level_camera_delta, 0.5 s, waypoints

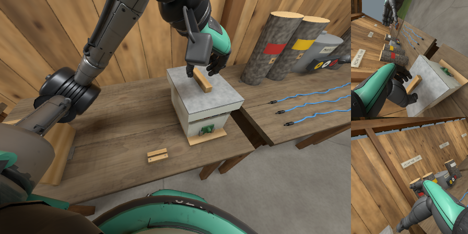R 386 96 275, -61 20 76, 69 -34 64, 96, tips 15 -12 123, 21 106 124, 4 106 125, -13 107 122, -28 104 102. L 68 171 293, -12 91 40, -97 -1 -25, 42, tips 15 -18 124, 21 -75 125, 4 -75 126, -13 -76 121, -28 -78 109. Base. Head 10 47. Camera 497, -1 78 62, 100 1 0

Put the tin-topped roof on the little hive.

done
